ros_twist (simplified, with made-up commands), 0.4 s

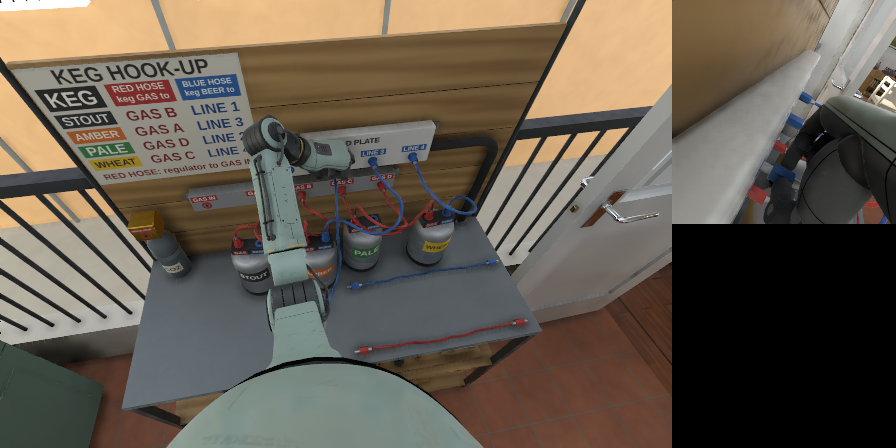R 756 -58 363, 26 -14 -95, 14 -97 18, 4, tips 23 39 128, 24 71 131, 8 54 76, -14 52 67. Base. Camera 106 -6 953, 63 -5 -78, -9 -100 0

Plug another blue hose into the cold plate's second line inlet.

twist: {linear: {x: 0.016, y: 0.003, z: 0.000}, angular: {x: 0.06, y: -0.43, z: 0.02}}
gripper: {position: 0.000}
thumb: {thumb_x: 0.000, thumb_y: 0.005, thumb_z: -0.002}
index: {index_x: 0.001, index_y: -0.005, index_z: -0.002}
middle: {middle_x: 0.000, middle_y: 0.000, middle_z: 0.000}
ring: {ring_x: 0.000, ring_y: 0.000, ring_z: 0.000}
cmd_vel: {linear: {x: 0.000, y: 0.000}, angular: {z: 0.000}}
